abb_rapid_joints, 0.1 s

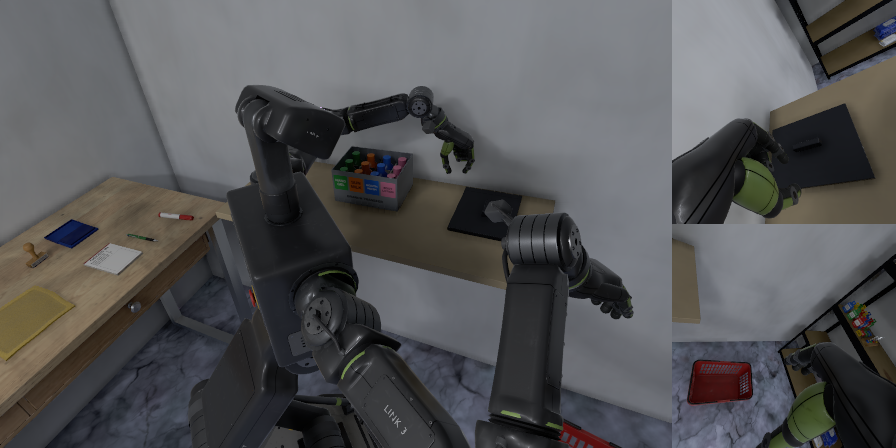R joints 130 85 -90 126 -88 92 -139, 364 -340 263, 1 0 -100, 100 0 1, 96, tips 15 -12 123, 21 106 124, 4 106 125, -13 107 122, -28 104 102. L joints 87 55 -73 91 85 -68 8, 563 256 150, -1 -1 -100, -88 47 0, 16, tips 15 -25 124, 15 -69 125, 7 -43 74, -10 -40 66, -21 -39 59. Torso joints 405. Base. Camera -66 -642 797, 22 77 -60, 93 -35 -10
T_ROB_R: MoveAbsJ [130.3,84.5,-89.7,125.7,-87.8,92.1,-138.8], vmax, fine, tool0;
T_ROB_R: g_MoveTo 96.0;
T_ROB_R: Set_thumb [15.0,-12.0,123.1];
T_ROB_R: Set_index [21.1,105.6,124.2];
T_ROB_R: Set_middle [4.0,106.3,125.3];
T_ROB_R: Set_ring [-12.5,106.7,121.6];
T_ROB_R: Set_little [-28.1,104.4,102.2];
T_ROB_L: MoveAbsJ [87.3,55.4,-72.7,91.1,84.9,-68.2,7.6], vmax, fine, tool0;
T_ROB_L: g_MoveTo 15.6;
T_ROB_L: Set_thumb [15.2,-25.4,124.3];
T_ROB_L: Set_index [15.4,-68.7,125.2];
T_ROB_L: Set_middle [6.5,-43.1,74.2];
T_ROB_L: Set_ring [-10.0,-40.1,66.3];
T_ROB_L: Set_little [-21.2,-39.4,59.5];
Set_torso [405.2];
Set_base [0.0,0.0,0.0];

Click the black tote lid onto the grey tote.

T_ROB_R: MoveAbsJ [130.3,84.5,-89.7,125.7,-87.8,92.1,-138.7], vmax, fine, tool0;
T_ROB_R: Set_thumb [14.9,-12.0,123.1];
T_ROB_L: MoveAbsJ [87.3,55.5,-72.7,91.1,84.9,-68.2,7.6], vmax, fine, tool0;
T_ROB_L: g_MoveTo 16.2;
T_ROB_L: Set_thumb [15.4,-25.1,124.3];
T_ROB_L: Set_index [15.3,-68.0,125.1];
T_ROB_L: Set_middle [6.5,-43.4,74.0];
T_ROB_L: Set_ring [-10.0,-40.1,65.9];
T_ROB_L: Set_little [-21.3,-39.5,59.3];
Set_base [0.0,0.0,-4.4];
